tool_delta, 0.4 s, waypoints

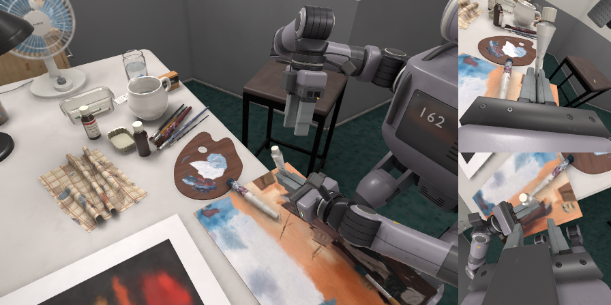R 140 437 547, -11 93 -36, -25 32 91, 46. L 121 556 501, -54 25 80, 78 -21 59, 6. Camera 663, -1 69 73, 100 2 0

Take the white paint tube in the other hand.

R500500500501500598488 L500499500500500559499
